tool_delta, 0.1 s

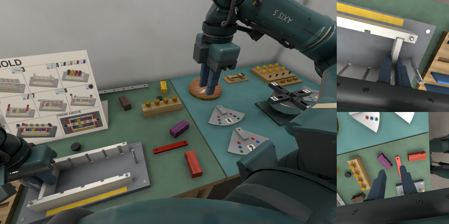R 105 225 336, 0 100 0, 29 0 -96, 29. L -325 406 155, 0 100 0, -96 1 -29, 9. Base. Camera 464, 0 69 72, 100 0 0

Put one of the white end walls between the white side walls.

R500500500 L500500500500500500514 B500500500
